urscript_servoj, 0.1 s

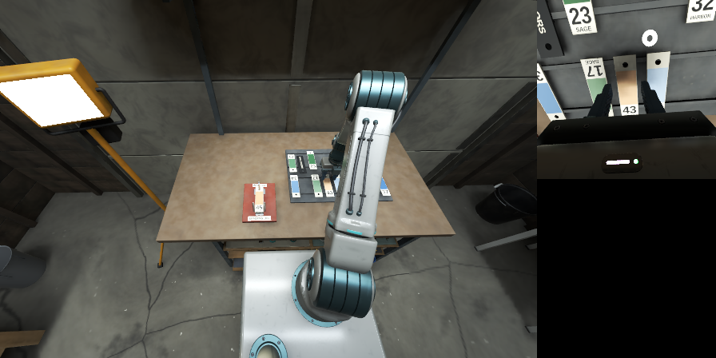R joints 14 48 -5 105 9 28 -26, 536 -153 56, 0 1 -100, -1 -100 -1, 44. Torso joints 553. Base. Camera -3 148 795, 59 -2 -81, -3 -100 0
servoj([0.2407, 0.8307, -0.0950, 1.8348, 0.1657, 0.4831, -0.4454])
rq_move(153)
set_torso([0.553])
set_base([0.000, 0.000, 0.0000])

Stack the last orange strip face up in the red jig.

servoj([0.2326, 0.8680, -0.0956, 1.7869, 0.1670, 0.4942, -0.4347])
set_base([0.000, 0.000, 0.0003])
